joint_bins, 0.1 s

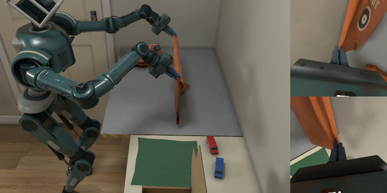R joints 88 35 -74 87 -131 72 -38, 673 -175 1095, 77 1 -63, 63 0 77, 4. L joints 72 37 -46 87 42 -78 -56, 674 252 1096, 77 -1 -64, -64 -1 -77, 4. Torso joints 375. Base. Camera 588 -1235 1799, -4 79 -61, 100 4 -2

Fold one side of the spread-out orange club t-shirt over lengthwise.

125 131 127 136 125 129 133 0 125 131 129 134 129 125 130 8 128 128 128 128
